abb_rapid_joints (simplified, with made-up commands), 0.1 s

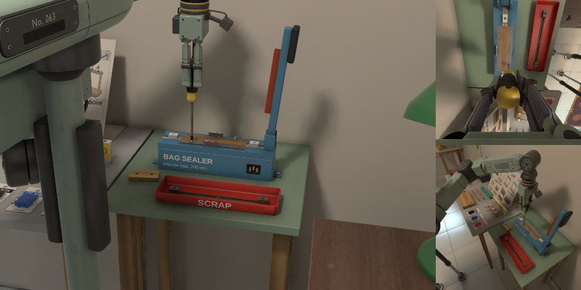R joints -41 107 75 91 72 104 26, 735 -64 240, 1 0 -100, -99 -17 -1, 30. Torso joints 611. Base. Camera -449 -498 642, 87 27 -41, 31 -95 3
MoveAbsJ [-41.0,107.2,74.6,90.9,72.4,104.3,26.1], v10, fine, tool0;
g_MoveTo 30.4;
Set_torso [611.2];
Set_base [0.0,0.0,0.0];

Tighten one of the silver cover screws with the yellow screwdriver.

MoveAbsJ [-41.3,107.1,74.8,91.8,72.4,104.0,54.1], v40, fine, tool0;
g_MoveTo 0.8;
